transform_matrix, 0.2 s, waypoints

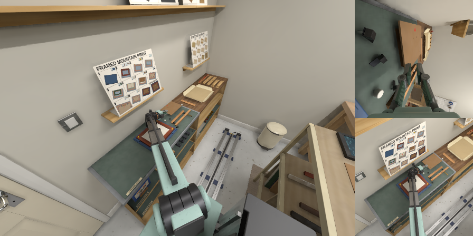R 610 -619 73, -1 -94 -34, 0 -34 94, 13. Base. Head -56 42. Camera 1 100 841, 41 -62 -67, -83 -55 0
matrix: 1.000 -0.001 -0.008 0.610 -0.008 -0.344 -0.939 -0.619 -0.002 0.939 -0.344 0.073; gripper: 0.013
base: 0.000 0.000 0.000
head: -0.985 0.734

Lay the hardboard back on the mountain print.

matrix: 1.000 -0.008 -0.005 0.610 -0.007 -0.347 -0.938 -0.619 0.006 0.938 -0.347 0.058
base: 0.000 0.001 0.000
head: -0.973 0.736
